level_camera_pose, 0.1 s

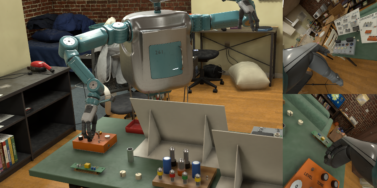R -270 706 1609, 0 100 0, -40 0 -92, 14, tips 15 33 124, 24 61 124, 6 62 125. L 515 314 1960, 0 100 0, -41 0 91, 96, tips 15 12 123, 21 -106 124, 4 -106 125. Base. Camera 807, -2 31 95, 100 6 0
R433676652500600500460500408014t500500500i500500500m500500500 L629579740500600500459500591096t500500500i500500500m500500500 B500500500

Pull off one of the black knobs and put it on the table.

R428681646500600500460500408000t502516495i499495498m500492497
